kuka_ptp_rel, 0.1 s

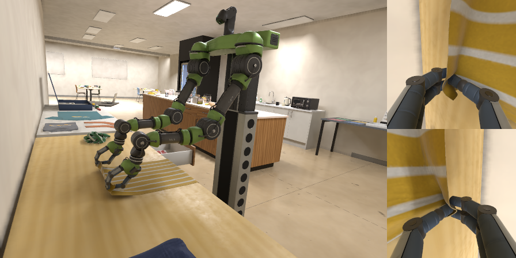R joints -7 24 64 -1 -77 7, 742 -156 851, 78 0 -62, 62 0 78, 0, tips 0 -5 142, 12 5 145, -12 3 144. L joints -8 25 64 -2 -77 8, 744 151 851, 78 0 -62, -62 0 -78, 0, tips 0 3 141, 12 -5 144, -12 -6 144. Torso joints 675. Base. Camera 920 1036 1309, -54 -82 -21, -84 54 7

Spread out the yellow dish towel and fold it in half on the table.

; hold
